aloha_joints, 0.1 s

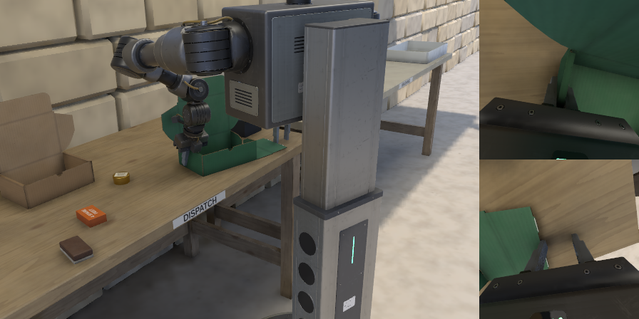R joints 86 41 -123 99 -52 -12 -39, 493 -329 17, 8 0 -100, 9 -100 1, 48. L joints 83 8 -123 101 -60 -36 4, 509 94 25, 40 2 -92, 3 -100 0, 9. Torso joints 793. Base. Camera -861 831 645, 76 -53 -37, -58 -81 -3
[1.455, 0.136, -2.141, 1.758, -1.042, -0.628, 0.067, 0.08, 1.496, 0.711, -2.153, 1.724, -0.912, -0.215, -0.681, 0.44, 0.793, 0.000, 0.000, 0.000]

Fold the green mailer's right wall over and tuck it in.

[1.435, 0.137, -2.151, 1.736, -1.016, -0.641, 0.048, 0.00, 1.506, 0.770, -2.133, 1.883, -0.873, -0.415, -0.582, 0.45, 0.792, 0.000, 0.000, 0.000]
